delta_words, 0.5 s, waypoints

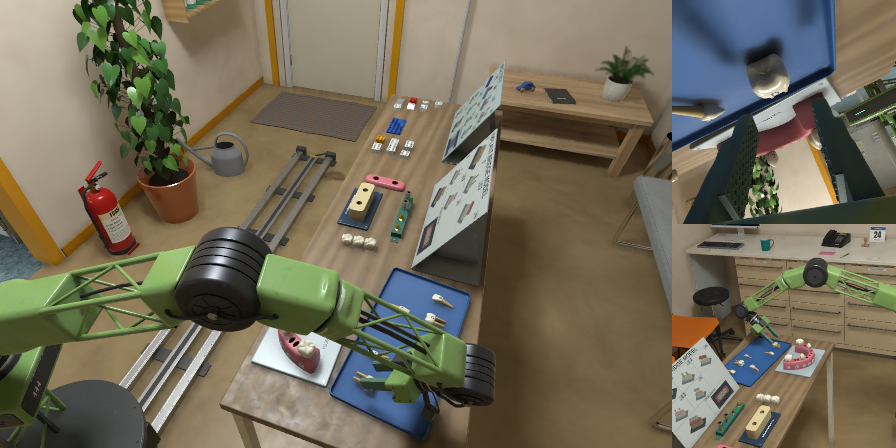R 76 859 448, -69 64 33, -55 -18 -81, 44. Base. Camera 913, 0 68 74, 100 0 0

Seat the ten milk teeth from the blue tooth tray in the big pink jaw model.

R right 13 down 4 near 13 tipaway 12 ccw 1 tipright 1 B500500500
